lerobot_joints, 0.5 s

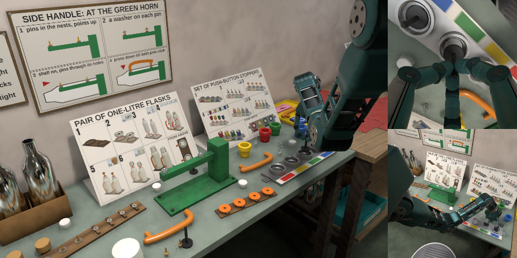R joints 50 21 89 -25 -78 -142, 346 -386 839, 0 0 -100, -1 100 0, 3, tips 0 -8 152, 11 6 152, -8 5 152. Torso joints 684. Base. Camera -46 627 1391, 63 -64 -44, -73 -68 -5
{"j1.pos": 49.9, "j2.pos": 20.9, "j3.pos": 89.4, "j4.pos": -24.8, "j5.pos": -78.5, "j6.pos": -142.2, "grip.pos": 2, "thumb_x.pos": 0.0, "thumb_y.pos": -7.7, "thumb_z.pos": 151.9, "index_x.pos": 10.5, "index_y.pos": 6.1, "index_z.pos": 152.0, "middle_x.pos": -7.8, "middle_y.pos": 4.5, "middle_z.pos": 152.0, "t1.pos": 684.1, "forward.pos": 0.0, "left.pos": 0.0, "turn_left.pos": 0.0}

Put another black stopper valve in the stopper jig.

{"j1.pos": 49.9, "j2.pos": 20.1, "j3.pos": 84.8, "j4.pos": -25.4, "j5.pos": -73.6, "j6.pos": -139.8, "grip.pos": 0, "thumb_x.pos": 0.0, "thumb_y.pos": -1.0, "thumb_z.pos": 148.6, "index_x.pos": 0.0, "index_y.pos": -0.2, "index_z.pos": 145.8, "middle_x.pos": 3.0, "middle_y.pos": -1.6, "middle_z.pos": 145.4, "t1.pos": 684.1, "forward.pos": 0.0, "left.pos": 0.0, "turn_left.pos": 0.0}
